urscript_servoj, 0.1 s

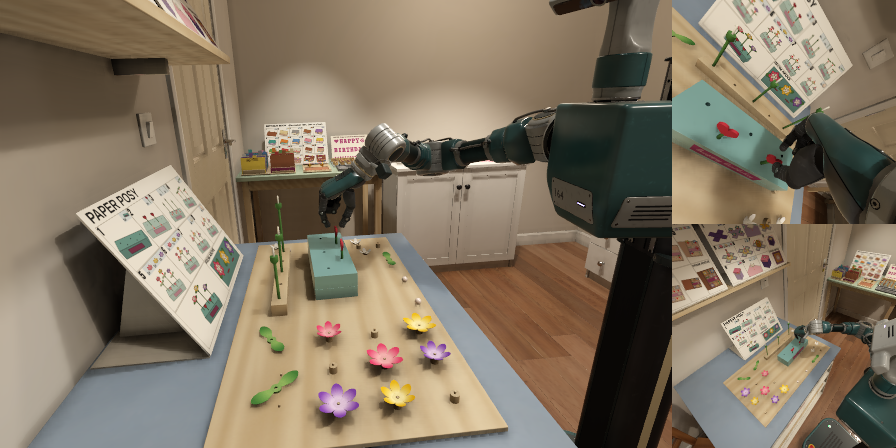R joints 66 49 -63 118 42 -87 48, 558 -151 121, 10 -17 -98, 99 14 7, 10, tips 15 29 124, 15 64 125, 6 44 74, -10 40 66, -21 39 59. Torso joints 616. Base. Camera 490 691 404, 7 -94 -32, -100 -7 -3
servoj([1.1587, 0.8630, -1.0940, 2.0548, 0.7258, -1.5137, 0.8318])
rq_move(229)
set_thumb([0.015, 0.029, 0.124])
set_index([0.015, 0.064, 0.125])
set_middle([0.006, 0.044, 0.074])
set_ring([-0.010, 0.040, 0.066])
set_little([-0.021, 0.039, 0.059])
set_torso([0.616])
set_base([0.000, 0.000, 0.0000])

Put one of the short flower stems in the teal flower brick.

servoj([1.2233, 0.7864, -1.0701, 2.0007, 0.7819, -1.5686, 0.8091])
rq_move(215)
set_thumb([0.015, 0.026, 0.124])
set_index([0.015, 0.068, 0.125])
set_base([0.000, 0.000, 0.0001])
